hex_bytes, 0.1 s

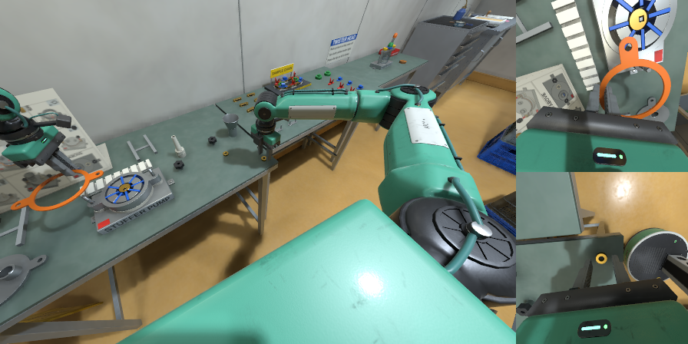R 27 490 503, 0 100 0, 67 0 -74, 38. L -555 385 330, 0 100 0, 19 0 -98, 10. Base. Camera 522, 0 77 64, 100 0 0

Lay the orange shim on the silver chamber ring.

800800800800800800A7B9297D97FE800800800FFF800800800
